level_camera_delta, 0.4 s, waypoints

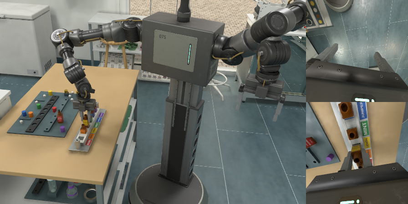R -324 902 1265, 0 100 0, 99 0 -10, 27. L 368 509 790, 0 100 0, 89 0 -46, 110. Base. Camera 990, 2 52 85, 100 -4 0

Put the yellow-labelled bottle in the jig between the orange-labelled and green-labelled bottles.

R501518500500501500491 L500500500
